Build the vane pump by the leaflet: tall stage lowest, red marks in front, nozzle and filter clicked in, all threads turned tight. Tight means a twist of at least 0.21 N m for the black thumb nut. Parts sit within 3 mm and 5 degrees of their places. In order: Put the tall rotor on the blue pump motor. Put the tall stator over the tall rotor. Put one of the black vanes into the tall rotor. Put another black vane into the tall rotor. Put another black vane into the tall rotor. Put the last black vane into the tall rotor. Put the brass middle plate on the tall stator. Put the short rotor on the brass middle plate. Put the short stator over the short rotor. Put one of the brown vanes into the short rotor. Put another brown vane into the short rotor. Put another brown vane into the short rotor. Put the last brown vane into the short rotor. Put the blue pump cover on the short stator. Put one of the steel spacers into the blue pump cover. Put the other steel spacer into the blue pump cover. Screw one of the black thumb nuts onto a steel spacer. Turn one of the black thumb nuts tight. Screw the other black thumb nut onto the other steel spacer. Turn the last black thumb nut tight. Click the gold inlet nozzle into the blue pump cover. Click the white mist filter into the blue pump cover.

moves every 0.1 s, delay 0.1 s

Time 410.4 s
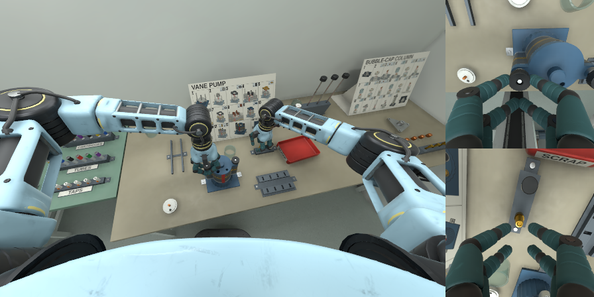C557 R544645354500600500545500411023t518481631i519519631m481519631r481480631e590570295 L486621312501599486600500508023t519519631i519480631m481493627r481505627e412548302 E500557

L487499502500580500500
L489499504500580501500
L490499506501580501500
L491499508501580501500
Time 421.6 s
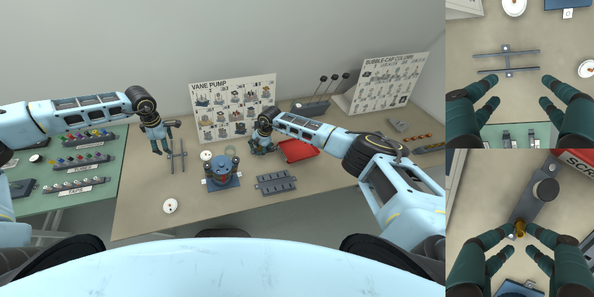C556 R545652353501600500567500426014t518485631i519515631m481516631r481484631e589573295 L441623340500600500512500401060t518538631i519463631m481462631r481538631e391546286 E500557

Rt500503500i500495500m500496500r500505500
Rt500500499i500500499m500496500r500505500
Ri500500499m500496500r500505500
Rm500496500r500505500
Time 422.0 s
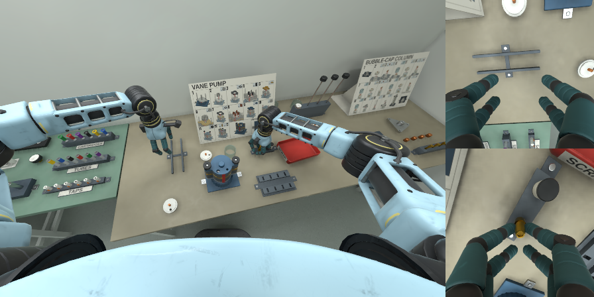C556 R545652353501600500567500426010t518487632i519514632m481512631r481490631e589573295 L441623340500600500512500401060t518538631i519463631m481462631r481538631e391546286 E500557

Rm500496500r500505500
Rm500496500
Rm500496500
Rt500506498i500489496m500491496r500510495
Rt500519490i500470484m500473482r500528481
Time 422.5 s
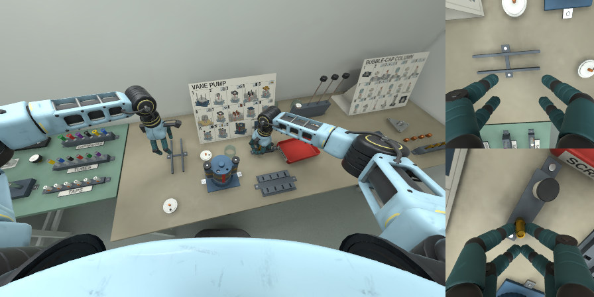C556 R545652353501600500567500426012t518487631i519515631m481508631r481494632e589573295 L441623340500600500512500401060t518538631i519463631m481462631r481538631e391546286 E500557

Rt500530481i500457468m500460465r500541463
Rt500532478i500456463m500458460r500542458
R500497499r500542459
R500493499t500530480i500456462m500459461
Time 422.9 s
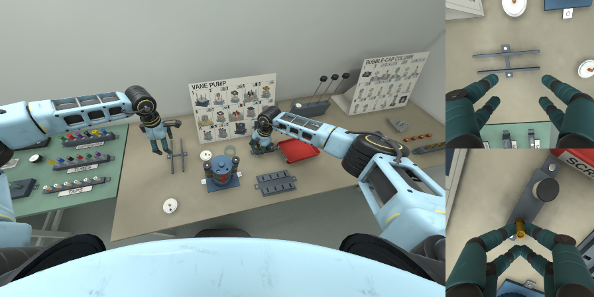C556 R545652353501600500567500426006t518490629i519512630m481505630r481496630e589573295 L441623340500600500512500401060t518538631i519463631m481462631r481538631e391546286 E500557

R500487499
R500483499
R498476497500498500500
R493468493500495500500
